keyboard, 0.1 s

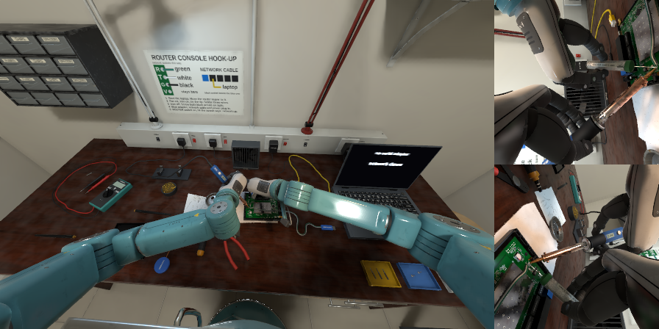R 38 527 371, 2 82 57, -94 -18 28, 11, tips 16 34 124, 21 60 127, 4 60 126. L -71 479 362, -48 63 61, -66 21 -73, 16, tips 15 -30 124, 24 -60 126, 7 -61 125. Base. Head 3 47. Camera 1343, 0 73 69, 100 0 0

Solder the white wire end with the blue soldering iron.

R> r2 w1 x11 L> x15
